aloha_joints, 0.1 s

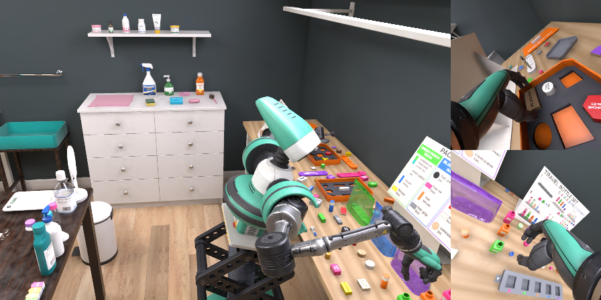R joints 90 122 -55 118 103 -68 9, 386 -504 201, -1 1 -100, 99 -14 -1, 35, tips 15 21 124, 24 72 126, 6 72 126, -10 40 66, -21 40 59. L joints 116 70 -117 54 47 -71 92, 517 772 41, -2 30 -95, 6 -95 -30, 65, tips 16 -7 125, 24 -87 126, 7 -87 126, -10 -43 56, -22 -42 51. Torso joints 129. Base. Camera -268 -1211 953, 12 90 -42, 99 -12 2
[2.033, 1.222, -2.048, 0.947, 0.824, -1.243, 1.608, 0.67, 0.016, -0.007, 0.125, 0.024, -0.087, 0.126, 0.007, -0.087, 0.126, -0.010, -0.043, 0.056, -0.022, -0.042, 0.051, 1.578, 2.126, -0.953, 2.056, 1.791, -1.196, 0.161, 0.37, 0.015, 0.021, 0.124, 0.024, 0.072, 0.126, 0.006, 0.072, 0.126, -0.010, 0.040, 0.066, -0.021, 0.040, 0.059, 0.129, 0.000, 0.000, 0.000]

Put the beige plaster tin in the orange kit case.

[2.092, 1.243, -2.046, 0.979, 0.806, -1.280, 1.571, 0.76, 0.016, 0.000, 0.125, 0.024, -0.087, 0.126, 0.007, -0.088, 0.126, -0.010, -0.043, 0.056, -0.021, -0.041, 0.052, 1.580, 2.128, -0.953, 2.056, 1.793, -1.196, 0.159, 0.36, 0.015, 0.022, 0.124, 0.024, 0.072, 0.126, 0.006, 0.072, 0.125, -0.010, 0.040, 0.066, -0.022, 0.040, 0.060, 0.129, 0.000, 0.000, 0.000]
